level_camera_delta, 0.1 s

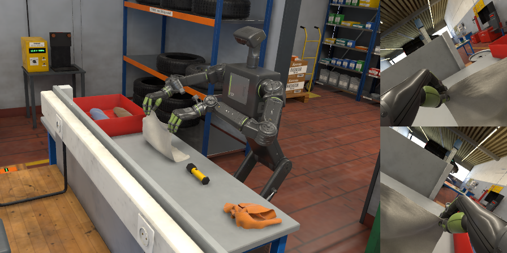R -164 643 1842, -30 87 -39, -75 -47 -47, 0, tips 13 42 125, 22 50 125, 4 51 126, -13 46 122, -28 49 109. L -40 644 1647, -47 88 -9, 76 46 46, 0, tips 15 -38 126, 22 -50 125, 3 -49 126, -12 -47 122, -28 -49 110. Base. Camera 1670, 3 36 93, 100 -8 0

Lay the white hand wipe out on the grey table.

R488514493499500502500t505530486i497483493m501491496r500500500 L488514493500500502500t504466484i497518492m502508495r500499500l500500500 B500500500
